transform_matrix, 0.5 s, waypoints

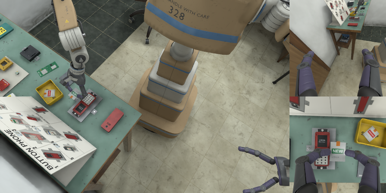R 489 -365 62, 41 -9 -91, -21 -98 0, 33, tips 0 -25 130, 0 25 131. L 520 388 212, 30 -84 -45, -95 -26 -15, 126, tips 0 75 146, 0 -74 147. Base. Camera 741 45 951, -40 -11 -91, -41 91 7
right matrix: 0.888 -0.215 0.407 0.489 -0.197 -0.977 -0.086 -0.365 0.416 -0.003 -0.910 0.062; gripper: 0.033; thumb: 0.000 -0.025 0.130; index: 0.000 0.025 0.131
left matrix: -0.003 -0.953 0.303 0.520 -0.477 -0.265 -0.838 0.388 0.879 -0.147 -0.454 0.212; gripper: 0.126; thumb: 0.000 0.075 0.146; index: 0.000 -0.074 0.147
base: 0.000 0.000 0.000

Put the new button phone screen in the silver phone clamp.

right matrix: 0.893 -0.188 0.408 0.528 -0.172 -0.982 -0.076 -0.318 0.415 -0.002 -0.910 0.043; gripper: 0.018; thumb: 0.000 -0.019 0.127; index: 0.000 0.014 0.126
left matrix: -0.004 -0.953 0.303 0.520 -0.477 -0.264 -0.838 0.388 0.879 -0.148 -0.453 0.212
base: 0.000 0.000 -0.001
